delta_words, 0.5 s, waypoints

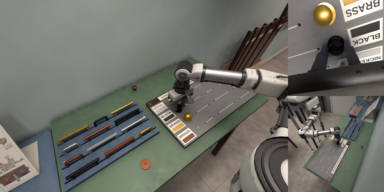R 134 564 463, 1 100 0, -89 1 -45, 36. Base. Camera 613, -6 71 70, 100 8 0

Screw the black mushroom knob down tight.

R right 0 cw 52 close 13 B500500500
